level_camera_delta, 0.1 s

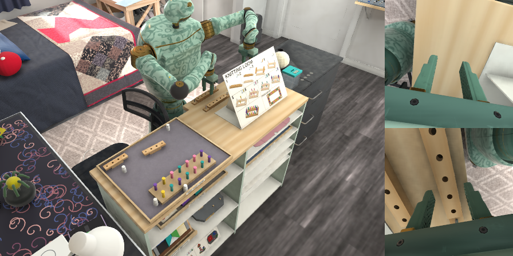R 72 1018 1453, 0 100 1, -71 0 71, 46. L 315 950 1622, 0 100 0, 69 0 -73, 36. Base. Camera 1050, -1 67 74, 100 2 0

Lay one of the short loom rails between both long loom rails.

R495462494 L500500500 B500500500
